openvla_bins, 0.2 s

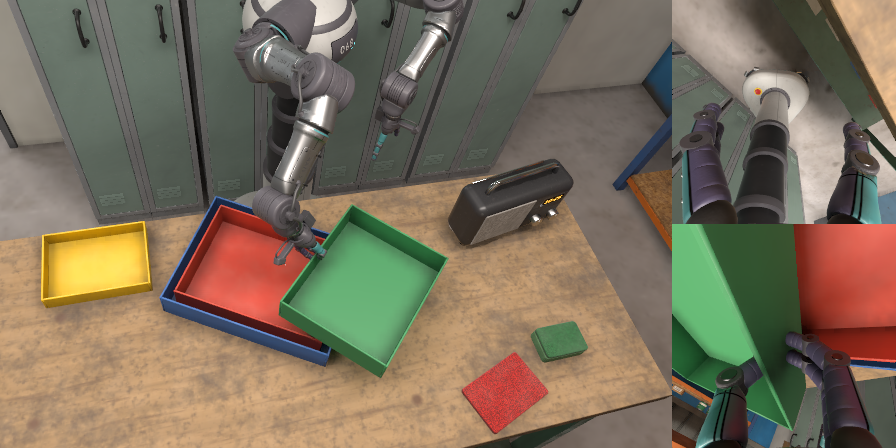R -37 60 1105, 38 51 77, -79 -26 56, 0, tips 0 -6 96, 8 6 97, -8 5 97. L 116 -191 1368, -12 55 83, -51 68 -53, 83, tips 0 50 96, 8 -49 97, -8 -49 97. Camera 1926, 12 -55 -82

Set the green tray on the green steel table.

166 129 133 125 134 135 0 128 128 128 128 128 128 128 128 128 128 128 128 128 128 128 255 128 128 128 128 128 128 128 128 128
